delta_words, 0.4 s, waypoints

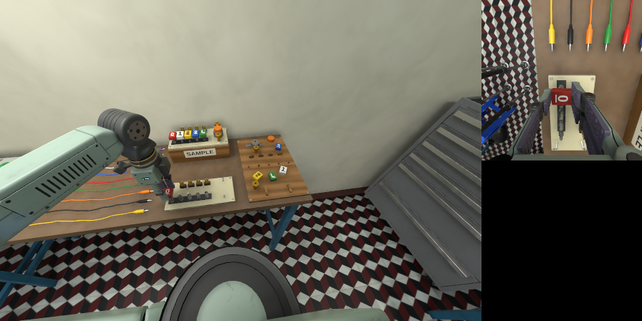R -244 445 283, 0 100 0, -14 0 99, 33. Base. Head -7 47. Camera 517, 0 73 68, 100 0 0

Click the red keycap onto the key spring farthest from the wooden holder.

R right 1 down 4 tipaway 0 close 11 B500500500 E500499
